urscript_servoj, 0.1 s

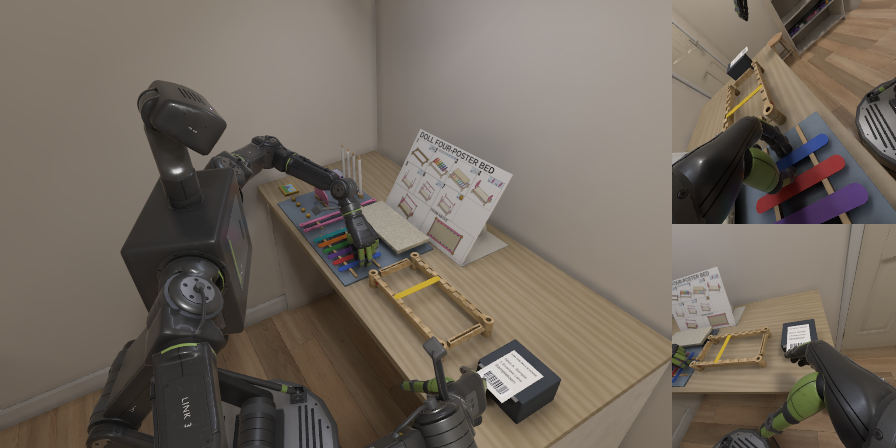R joints 54 78 -55 99 -57 55 -165, 448 -286 180, -25 71 -66, 97 18 -18, 96, tips 15 -12 123, 21 106 124, 4 106 125, -13 107 122, -28 104 102. L joints 46 73 -66 113 95 -46 -40, 382 248 24, 0 0 -100, -38 93 0, 20, tips 15 -29 124, 24 -64 125, 6 -65 125, -10 -41 66, -22 -40 59. Torso joints 349. Base. Camera 271 -718 839, 4 82 -57, 99 -10 -7
servoj([0.9368, 1.3671, -0.9640, 1.7240, -1.0007, 0.9627, -2.8733]) # right
rq_move(0) # right
set_thumb([0.015, -0.012, 0.123]) # right
set_index([0.021, 0.106, 0.124]) # right
set_middle([0.004, 0.106, 0.125]) # right
set_ring([-0.013, 0.107, 0.122]) # right
set_little([-0.028, 0.104, 0.102]) # right
servoj([0.8073, 1.2786, -1.1605, 1.9789, 1.6537, -0.8082, -0.6902]) # left
rq_move(202) # left
set_thumb([0.015, -0.029, 0.124]) # left
set_index([0.024, -0.064, 0.125]) # left
set_middle([0.006, -0.065, 0.125]) # left
set_ring([-0.010, -0.041, 0.066]) # left
set_little([-0.022, -0.040, 0.059]) # left
set_torso([0.349])
set_base([0.000, 0.000, 0.0000])

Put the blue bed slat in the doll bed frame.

rq_move(224) # left
set_thumb([0.015, -0.033, 0.124]) # left
set_index([0.024, -0.060, 0.125]) # left
set_middle([0.006, -0.061, 0.125]) # left
set_base([0.000, 0.000, 0.0001])
